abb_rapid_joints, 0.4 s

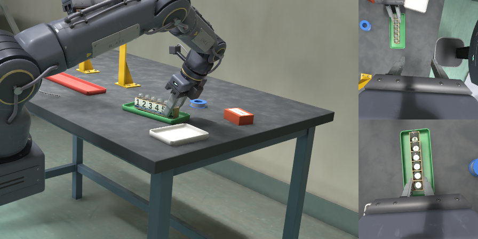R joints 9 65 17 54 -8 64 90, 637 -115 27, -2 47 -88, 100 5 0, 25. L joints -24 32 -18 81 13 68 93, 514 85 213, 0 -38 -93, -100 1 0, 70. Torso joints 494. Camera -438 -1006 433, 75 60 -30, 64 -76 7
T_ROB_R: MoveAbsJ [9.1,64.6,17.4,53.8,-8.3,64.4,89.6], vmax, fine, tool0;
T_ROB_R: g_MoveTo 24.5;
T_ROB_L: MoveAbsJ [-24.4,31.8,-18.5,81.4,12.5,68.4,93.1], vmax, fine, tool0;
T_ROB_L: g_MoveTo 70.3;
Set_torso [493.7];

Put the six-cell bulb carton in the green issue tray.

T_ROB_R: MoveAbsJ [9.1,65.0,17.2,53.6,-8.4,64.2,89.5], vmax, fine, tool0;
T_ROB_R: g_MoveTo 39.5;
